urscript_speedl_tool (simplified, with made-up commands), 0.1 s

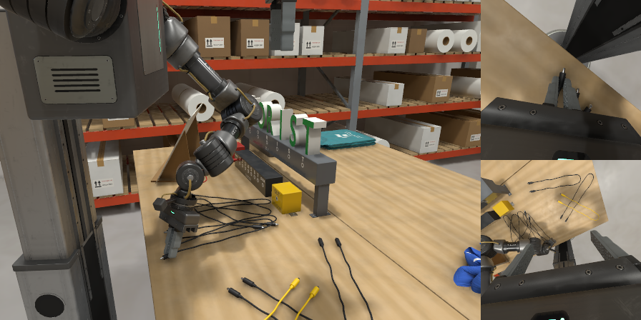R 74 -4 657, 0 100 0, 5 0 -100, 110. L -188 509 769, -26 93 -25, -69 0 73, 11. Base. Camera 530, 0 32 95, 100 1 0

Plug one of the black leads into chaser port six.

right: speedl(in_tool([0.000, 0.000, 0.000, 0.00, 0.00, 0.00]), a=5)
right: rq_move(0)
left: speedl(in_tool([0.030, 0.010, -0.098, 0.03, 0.00, -0.08]), a=5)
left: rq_move(255)
set_base([0.000, 0.000, 0.00])
